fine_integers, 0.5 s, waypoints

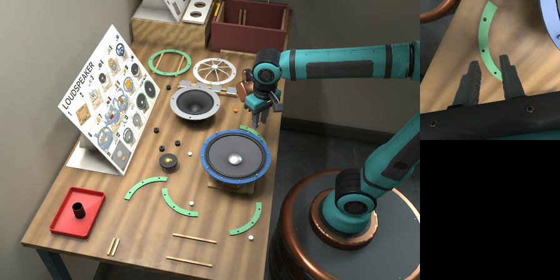R 442 -16 901, 0 1 -100, 68 73 0, 26. Base. Camera 448 965 1848, 11 -67 -73, -98 -18 3
44213,-1556,90149,-11431,-29223,-74,2578,0,0,0

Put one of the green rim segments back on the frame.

43781,-2677,83633,-12088,-28987,-36,2578,-4,-4,2
